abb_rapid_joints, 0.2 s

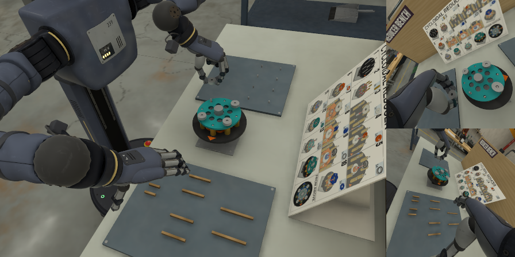R joints 112 65 -101 79 128 -79 -56, 540 -360 192, 0 0 -100, 34 94 0, 96, tips 15 -26 115, 21 119 115, 4 121 117, -12 121 113, -28 117 92. L joints 108 18 -94 114 75 -104 120, 468 36 154, -1 0 -100, -88 -47 0, 17, tips 15 -30 124, 24 -62 125, 6 -61 125, -10 -42 56, -22 -42 51. Torso joints 643. Base. Camera 830 -571 707, -41 55 -73, 85 51 -9
T_ROB_R: MoveAbsJ [111.9,65.0,-101.2,79.0,127.9,-79.3,-56.4], vmax, fine, tool0;
T_ROB_R: g_MoveTo 96.0;
T_ROB_R: Set_thumb [15.1,-26.3,114.8];
T_ROB_R: Set_index [21.4,119.4,115.2];
T_ROB_R: Set_middle [4.0,120.5,116.6];
T_ROB_R: Set_ring [-12.0,120.6,112.8];
T_ROB_R: Set_little [-28.2,117.2,92.0];
T_ROB_L: MoveAbsJ [108.3,18.4,-94.3,114.1,75.2,-104.1,119.8], vmax, fine, tool0;
T_ROB_L: g_MoveTo 16.8;
T_ROB_L: Set_thumb [15.3,-30.1,124.1];
T_ROB_L: Set_index [23.6,-62.4,125.3];
T_ROB_L: Set_middle [6.1,-61.4,125.3];
T_ROB_L: Set_ring [-10.5,-42.2,56.3];
T_ROB_L: Set_little [-22.0,-41.9,51.3];
Set_torso [643.1];
Set_base [0.0,0.0,0.0];

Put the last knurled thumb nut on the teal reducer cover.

T_ROB_R: MoveAbsJ [111.9,65.0,-101.1,78.9,128.0,-79.4,-56.4], vmax, fine, tool0;
T_ROB_R: Set_thumb [14.9,-25.9,114.6];
T_ROB_R: Set_middle [4.0,120.2,116.5];
T_ROB_R: Set_little [-28.0,117.2,91.9];
T_ROB_L: MoveAbsJ [111.2,11.2,-98.0,106.2,80.6,-104.7,128.2], vmax, fine, tool0;
T_ROB_L: g_MoveTo 2.0;
T_ROB_L: Set_thumb [16.0,-42.0,120.7];
T_ROB_L: Set_index [22.6,-56.0,123.5];
T_ROB_L: Set_middle [5.8,-55.8,123.0];
T_ROB_L: Set_ring [-10.2,-42.0,56.4];
T_ROB_L: Set_little [-21.4,-41.5,51.6];
